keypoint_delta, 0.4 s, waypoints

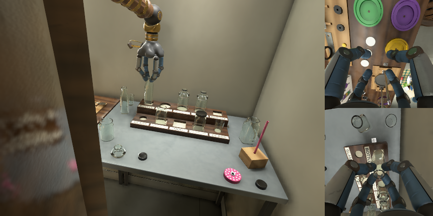R -42 289 870, 0 100 0, 89 0 46, 23, tips 0 -22 179, 22 0 179, 0 21 179, -20 0 179. L -497 326 710, 0 100 0, 65 0 -76, 59, tips 0 39 179, 40 0 179, 0 -39 179, -39 0 179. Base. Camera 493, 3 47 88, 100 -7 0

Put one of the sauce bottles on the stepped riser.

R501514500512500506487500493t500512493i483500490m499481490r518500490 L501500500t500500500i500500500m500500500r500500500 B500500500
